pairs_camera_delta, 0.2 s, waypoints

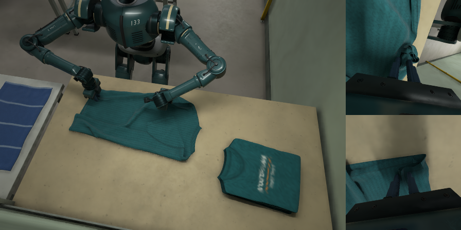R -433 -100 1319, -1 45 89, 23 -87 44, 20. L -34 -93 1299, 12 -11 99, 18 -98 -13, 19. Base. Camera 1934, 1 -48 -88

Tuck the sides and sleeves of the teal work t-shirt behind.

R: position x=+1 y=-3 z=+1 grip=-3 | L: position x=+0 y=+3 z=+2 grip=-1 | base forward=+0 left=+0 turn_left=+0.0
